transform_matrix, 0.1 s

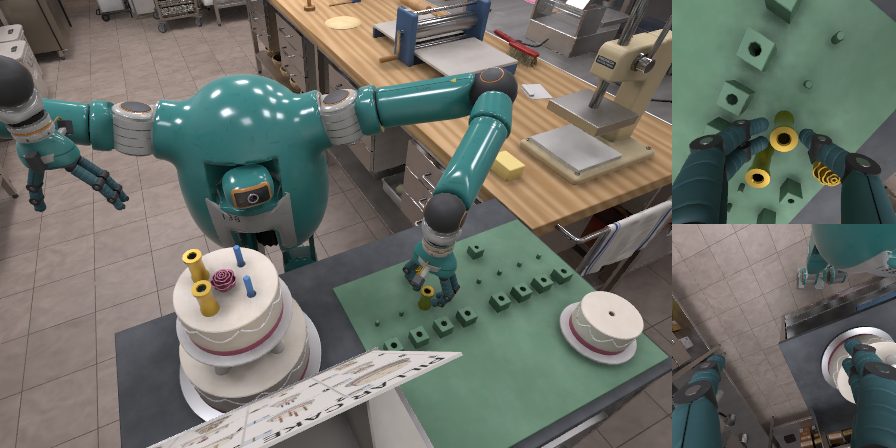R 261 -278 297, 0 0 -100, 0 100 0, 126, tips 0 -75 146, 12 74 147, -12 74 147. L 358 387 60, 0 1 -100, -68 -73 -1, 33, tips 0 26 145, 12 -25 146, -12 -25 146. Base. Camera 854 168 786, -71 4 -71, 8 100 -2
right matrix: -1.000 0.000 0.002 0.261 0.000 1.000 0.001 -0.278 -0.002 0.001 -1.000 0.297; gripper: 0.126; thumb: 0.000 -0.075 0.146; index: 0.012 0.074 0.147; middle: -0.012 0.074 0.147
left matrix: 0.732 -0.681 0.003 0.358 -0.681 -0.732 0.006 0.387 -0.002 -0.006 -1.000 0.060; gripper: 0.033; thumb: 0.000 0.026 0.145; index: 0.012 -0.025 0.146; middle: -0.012 -0.025 0.146
base: 0.000 0.000 0.000

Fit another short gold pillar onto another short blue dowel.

left matrix: 0.733 -0.680 0.004 0.358 -0.680 -0.733 0.005 0.387 0.000 -0.007 -1.000 0.054; gripper: 0.026; thumb: 0.000 0.021 0.145; index: 0.012 -0.020 0.146; middle: -0.012 -0.021 0.146
